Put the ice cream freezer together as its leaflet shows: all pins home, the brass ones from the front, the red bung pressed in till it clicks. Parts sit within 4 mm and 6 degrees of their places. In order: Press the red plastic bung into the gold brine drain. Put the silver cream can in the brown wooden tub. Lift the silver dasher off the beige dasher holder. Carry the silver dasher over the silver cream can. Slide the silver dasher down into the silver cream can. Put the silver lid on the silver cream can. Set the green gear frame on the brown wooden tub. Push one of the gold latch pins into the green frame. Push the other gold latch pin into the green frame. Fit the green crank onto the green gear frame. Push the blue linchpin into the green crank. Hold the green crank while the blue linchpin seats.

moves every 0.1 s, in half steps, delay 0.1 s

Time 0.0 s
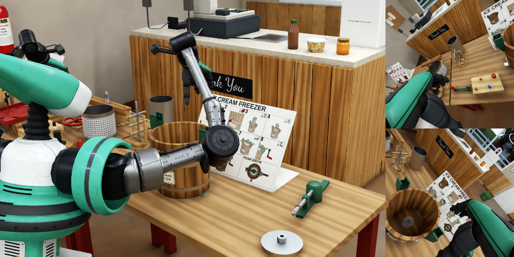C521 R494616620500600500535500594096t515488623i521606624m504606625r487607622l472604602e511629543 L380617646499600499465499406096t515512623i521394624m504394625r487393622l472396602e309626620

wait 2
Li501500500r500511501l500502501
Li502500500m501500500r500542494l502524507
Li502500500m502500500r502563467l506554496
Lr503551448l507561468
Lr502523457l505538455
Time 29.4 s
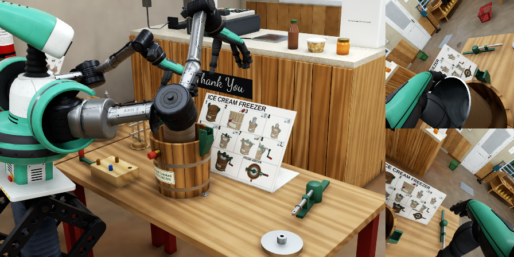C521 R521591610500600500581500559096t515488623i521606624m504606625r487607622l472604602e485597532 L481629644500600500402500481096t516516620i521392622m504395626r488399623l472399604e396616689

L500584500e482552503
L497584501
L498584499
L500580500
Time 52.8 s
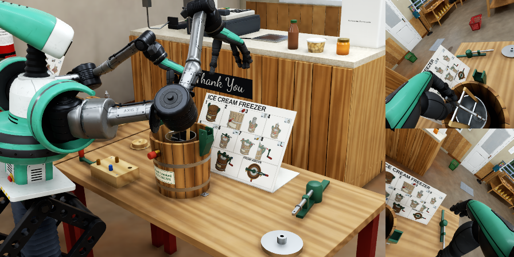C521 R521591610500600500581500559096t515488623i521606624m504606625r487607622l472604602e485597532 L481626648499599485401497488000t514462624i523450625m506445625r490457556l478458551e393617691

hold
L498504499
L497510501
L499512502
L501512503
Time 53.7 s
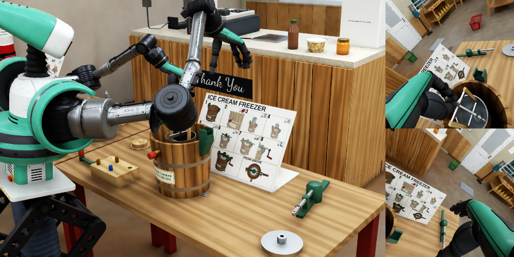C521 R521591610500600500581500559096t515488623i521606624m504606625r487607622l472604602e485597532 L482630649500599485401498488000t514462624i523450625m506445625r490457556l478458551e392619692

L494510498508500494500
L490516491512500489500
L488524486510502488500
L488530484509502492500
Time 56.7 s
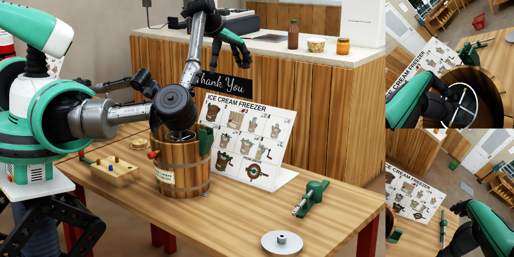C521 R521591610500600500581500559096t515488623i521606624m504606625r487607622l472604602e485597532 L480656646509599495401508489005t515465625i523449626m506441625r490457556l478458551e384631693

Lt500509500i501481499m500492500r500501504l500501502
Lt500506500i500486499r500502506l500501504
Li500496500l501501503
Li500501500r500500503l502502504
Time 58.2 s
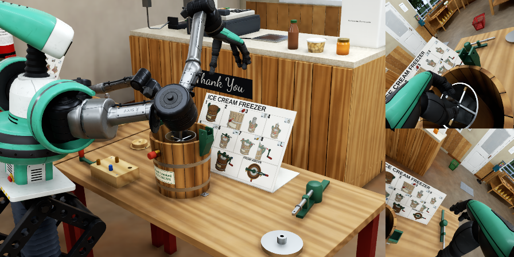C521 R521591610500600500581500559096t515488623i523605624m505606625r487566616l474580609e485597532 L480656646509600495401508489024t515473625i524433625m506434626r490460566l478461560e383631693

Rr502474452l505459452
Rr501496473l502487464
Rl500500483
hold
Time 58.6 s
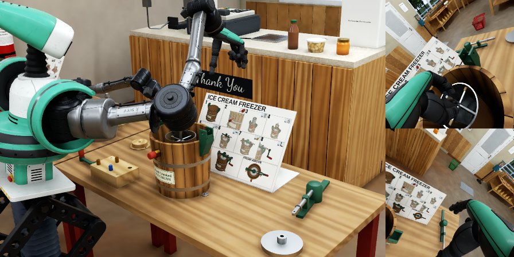C521 R521591610500600500581500559096t515488623i524605624m506606625r490540567l478538562e485597532 L480656646509600495401508489024t515473625i524433625m506434626r490460566l478461560e384631693

R502510492500504500500t500505501i500492501m500494500r500500499l501501497 L500486500
R510530480497508501500t500511501i500486501m500489500r500500499 L498464499
R517552466495514503500t500512501i500486500m500488500 L498446499
R525572453495522503500t500513500i500489500m500488500l500500499 L500436500
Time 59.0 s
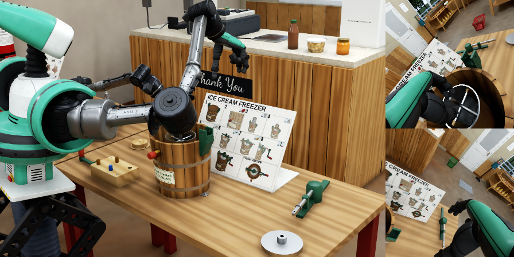C521 R524599605499600497585502552078t515499624i524590625m506595625r490540566l479539560e484599528 L480648646509599495401508489024t515473625i524433625m506434626r490460566l478461560e385629694

R530584446495526503500t500512500i500488500m500488500 L489432513499500502500
R531590443493526502500t500513500i500487500m500488500 L473432540501500504500e485462520
R529590442493526502500t500513500i500490500m500488500 L457442564499500508500e463464530
R529588442494526500500t500505500m500495500 L447456582499500510500
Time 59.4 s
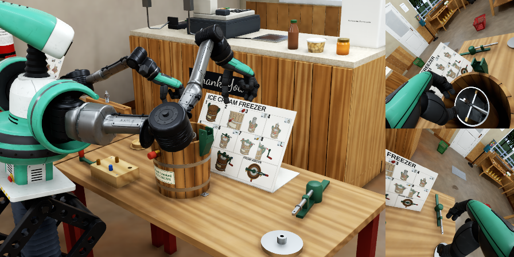C521 R531619592496600494594506533048t515515624i524577625m506580625r490540566l479539560e481606516 L473634656505600495401504489024t515473625i524433625m506433626r490460566l478461560e382621697

R531588443494526500500t500503500m500495500 L440468590499500510500
R531590443496526501500t500503500m500496500 L439476594501502511500
R531588443496526499500t500502500i500498500m500498500 L439482594500502513500
R530588440494526498500t500510499i499494499m500495499r500500498l500500498 L439486594500500513500
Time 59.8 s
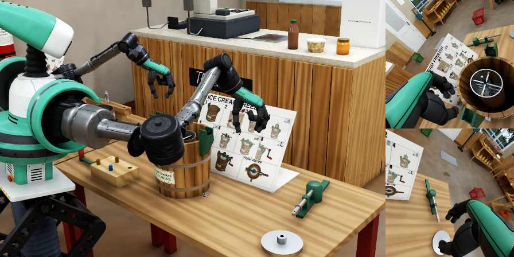C521 R537636581495600492598506516043t515517624i524575625m506576625r490540566l479539560e476609507 L461630674498600495401497489024t515473625i524433625m506433626r490460566l478461560e368619704

R530588440494526498500t500502500i500499500m500499500r500501500l501500500 L437490593501500511500
R531588441496526499500t500499500i500502500r500500501l500500501 L437492593501500511500
R531588441497526497500r500500501l500500501 L437494593501502511500e438484510
R530590440497526497500t500498500 L439494594503502509500
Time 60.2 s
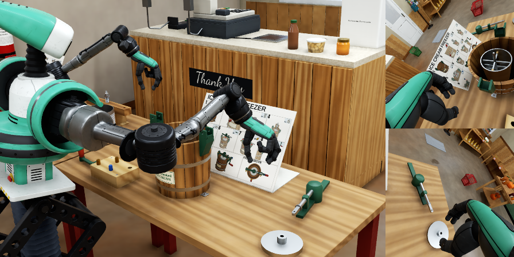C521 R545659566494599489600505494041t515518624i524575625m506575625r490540566l479539560e473612503 L446628697490599496401489490024t515473625i524433625m506433626r490460566l478461560e354616707

R530588440497526495500 L439496594503500509500
R530588440499526496500 L437500591503500509500
R530588440499526496500 L445500579504500508500
R529586442499526496500 L458500560503500505500
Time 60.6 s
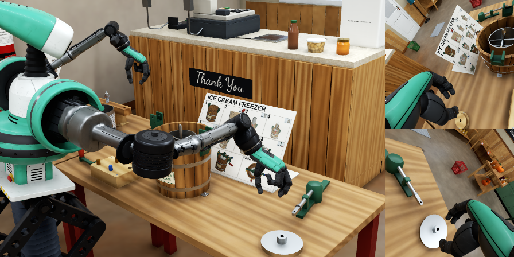C521 R551676555494599490597503476042t515518624i524575625m506575625r490540566l479539560e472615502 L434628714485599498402484490024t515473625i524433625m506433626r490460566l478461560e344614707

R525576449499522496500 L473500538501502504500
R518560462501516496500
R511538478501510496500
R505514491
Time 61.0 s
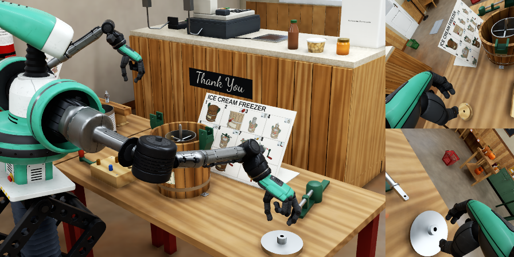C521 R555690546496599491593501464042t515518624i524575625m506575625r490540566l479539560e472618503 L431628719483598498402483491024t515473625i524433625m506433626r490460566l478461560e342614707

hold
R498498499
hold
R501510503
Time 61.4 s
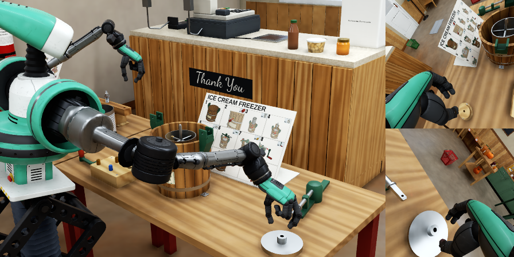C521 R555690546496599491593500464042t515518624i524575625m506575625r490540566l479539560e472618503 L431628719483598498402483491024t515473625i524433625m506433626r490460566l478461560e342614707

R506530508
R505544510
R502546507 L499500502
R499542502
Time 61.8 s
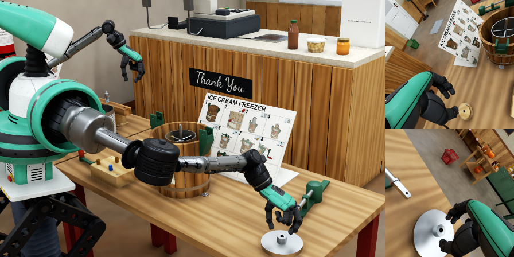C521 R556698548496599491593500464042t515518624i524575625m506575625r490540566l479539560e473622507 L431628719483598498402483491024t515473625i524433625m506433626r490460566l478461560e342614707

R498536499
R500524500500500500500
R500510500
hold
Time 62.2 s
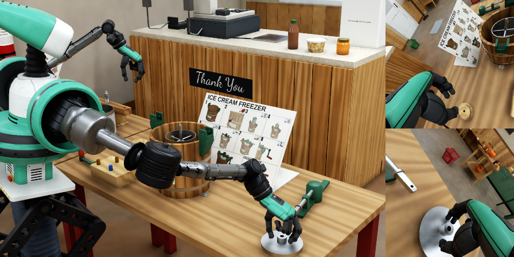C521 R556703548496599491593501464042t515518624i524575625m506575625r490540566l479539560e474624508 L431628719483598498402483491024t515473625i524433625m506433626r490460566l478461560e342614707

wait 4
R500498500
hold
hold
hold
Rt500505500i500495500m500495500
hold
Rt500505500i500495500m500495500
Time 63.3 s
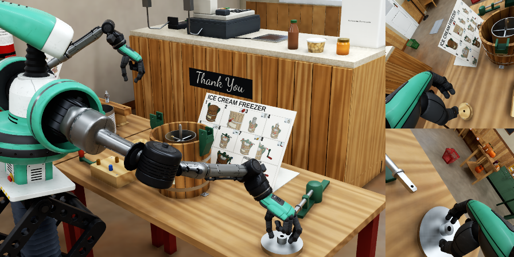C521 R556703548496599491593500464037t515521624i524573625m506572625r490540566l479539560e474624508 L431628719483598498402483491024t515473625i524433625m506433626r490460566l478461560e342614707

Rt500504500i500495500m500495500
Rt500504500i500495500m500495500
Rt500504500i500495500m500495500
Rt500504500i500495500m501500500
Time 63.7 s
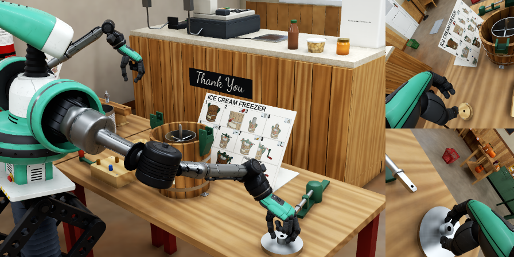C521 R556703548496599491593500464026t515526624i524567625m506567626r490540566l479539560e474624508 L431628719483598498402483491024t515473625i524433625m506433626r490460566l478461560e342614707

Rt500504500i500495500m500501500
Rt500503499i500499499m500497499
Rt501510497i499495498m500493498r500500498l500500498
Rt501511497m500493498r500500497l501500497
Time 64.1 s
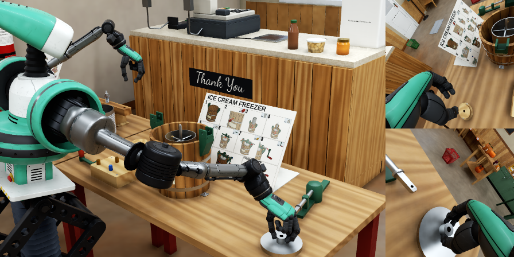C521 R556703548496599491593501464022t515528624i524565625m506565625r490540566l478539559e474624508 L431628719483598498402483491024t515473625i524433625m506433626r490460566l478461560e342614707

Rt501513496i499494498m500493497r500500497
Rt501514496i499493498r500500497l501501497
Rt501515496m499492497r500500497
Ri499492498r500500497l500500498
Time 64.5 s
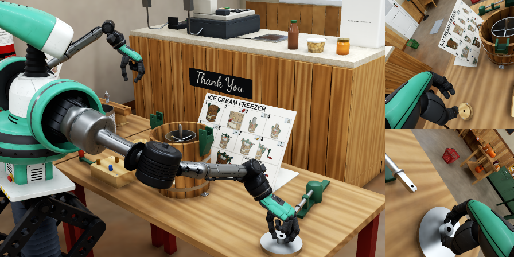C521 R556703548496599491593501464021t515528624i524564625m506564625r490540562l479540555e474624508 L431628719483598498402483491024t515473625i524433625m506433626r490460566l478461560e342614707

Rt501515496r500500497l500500498
Rt501516496l500500498
R500488500t501517495r500501497l500501498
R500468500m500492497l500501498
